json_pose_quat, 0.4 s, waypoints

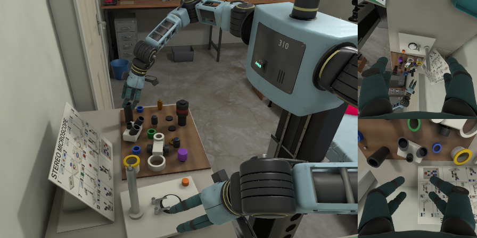R 479 -372 226, 36 -8 -93, 15 99 -2, 48, tips 18 -32 131, 19 32 131, -19 32 131, -19 -32 131. L 443 273 347, 6 -54 -84, 99 11 0, 112, tips 19 66 131, 19 -66 131, -19 -66 131, -19 66 131. Base. Camera 623 567 811, -29 -75 -59, -93 36 1
{"right": {"position": [0.479, -0.372, 0.226], "rotation": [0.186, 0.073, 0.979, -0.025], "gripper": 0.048, "thumb": [0.018, -0.032, 0.131], "index": [0.019, 0.032, 0.131], "middle": [-0.019, 0.032, 0.131], "ring": [-0.019, -0.032, 0.131]}, "left": {"position": [0.443, 0.273, 0.347], "rotation": [0.212, 0.637, 0.716, -0.191], "gripper": 0.112, "thumb": [0.019, 0.066, 0.131], "index": [0.019, -0.066, 0.131], "middle": [-0.019, -0.066, 0.131], "ring": [-0.019, 0.066, 0.131]}, "base": [0.000, 0.000, 0.000]}

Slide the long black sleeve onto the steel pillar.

{"right": {"position": [0.442, -0.520, 0.150], "rotation": [0.256, 0.104, 0.961, -0.025], "gripper": 0.049}}
